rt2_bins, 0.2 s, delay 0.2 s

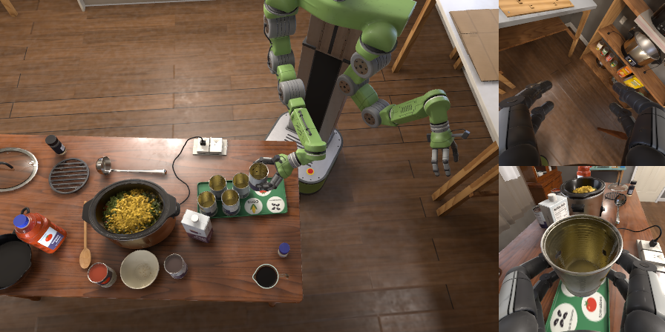R 633 14 204, 61 -62 -50, -71 -70 0, 62, tips 19 -38 146, 18 39 147, -18 41 146, -18 -40 146. L 281 621 306, 38 61 -70, 92 -17 35, 91, tips 18 54 146, 18 -53 147, -18 -54 146, -18 54 146. Base. Camera 1191 285 1551, -39 -22 -90, -50 87 1

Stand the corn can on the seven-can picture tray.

0 128 130 128 127 128 128 161 128 128 128 128 128 128 128 128 128 128 128 128 128 130 127 128 128 128 72 128 128 128 128 128 128 128 128 128 128 128 128 131 154 119
